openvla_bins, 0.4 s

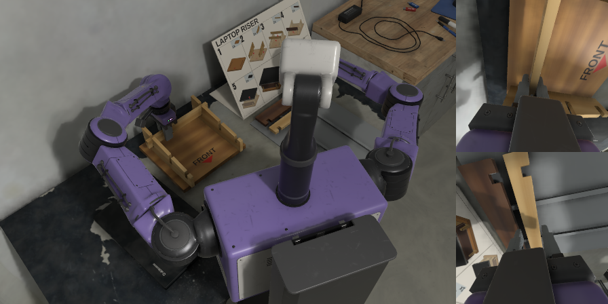R 250 -168 1485, -5 69 72, 67 56 -49, 40. L -207 -60 1413, 4 63 78, 67 56 -49, 16. Base. Camera 1113, -4 -63 -77

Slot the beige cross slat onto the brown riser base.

128 128 128 128 128 128 109 128 133 134 128 128 128 0 128 128 128
